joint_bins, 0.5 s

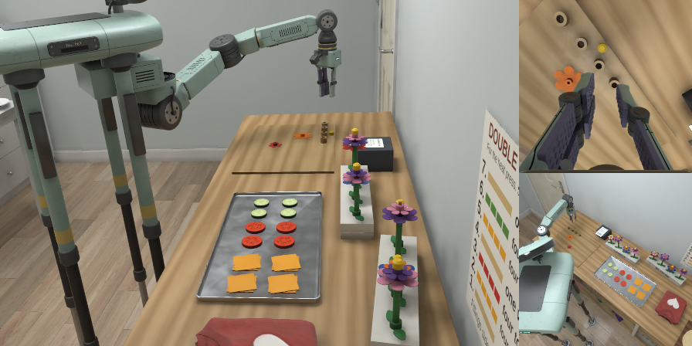R joints -30 108 87 62 74 101 131, 846 -36 981, -1 0 -100, 23 -97 0, 24. Torso joints 615. Base. Camera -264 -1508 1479, 44 80 -40, 86 -51 -7

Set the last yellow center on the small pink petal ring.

123 100 142 137 146 101 152 51 128 128 128 128
